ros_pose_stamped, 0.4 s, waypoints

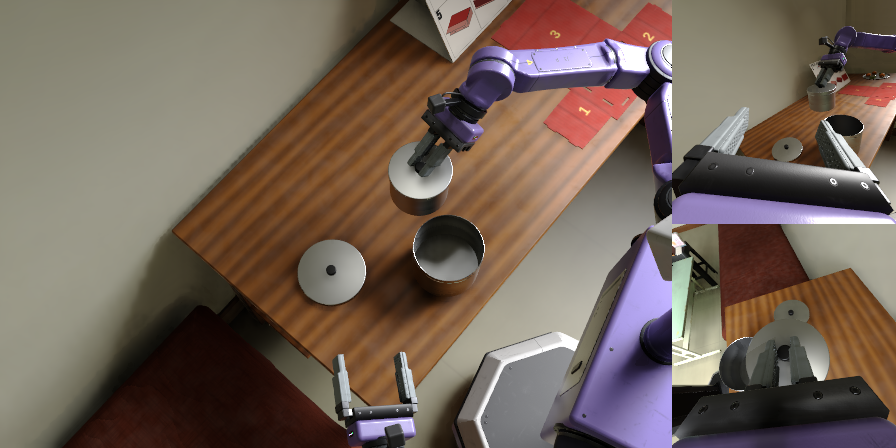R 512 -170 251, 28 70 -66, 93 -37 0, 19. L 422 207 319, 59 -81 -7, -76 -52 -39, 94. Camera 286 391 1495, 23 -29 -93, -88 -47 -7
right_pose: {position: {x: 0.5119, y: -0.1701, z: 0.2511}, orientation: {x: -0.754, y: -0.511, z: -0.342, w: 0.230}}
right_gripper: {position: 0.0194}
left_pose: {position: {x: 0.4216, y: 0.2075, z: 0.3187}, orientation: {x: 0.573, y: -0.454, z: 0.657, w: 0.182}}
left_gripper: {position: 0.0940}

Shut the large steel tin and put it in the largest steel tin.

right_pose: {position: {x: 0.4161, y: -0.1001, z: 0.2349}, orientation: {x: -0.748, y: -0.518, z: -0.342, w: 0.235}}
right_gripper: {position: 0.0000}
left_pose: {position: {x: 0.4218, y: 0.2079, z: 0.3184}, orientation: {x: 0.574, y: -0.454, z: 0.657, w: 0.182}}
